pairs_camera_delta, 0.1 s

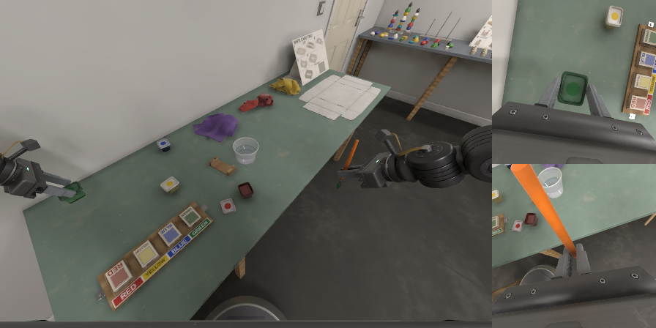R 301 26 571, -43 12 90, 77 -48 43, 10. L -553 74 576, 30 39 87, 71 52 -47, 50. Base. Head 0 48. Camera 642, 0 -67 -74

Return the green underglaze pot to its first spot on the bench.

R: position x=+1 y=+0 z=-1 rotation rx=+0.0 ry=+0.0 rz=+0.0 grip=-10 | L: position x=+0 y=+0 z=+0 rotation rx=+0.0 ry=+0.0 rz=+0.0 grip=-9 | base forward=+0 left=+0 turn_left=+1.8
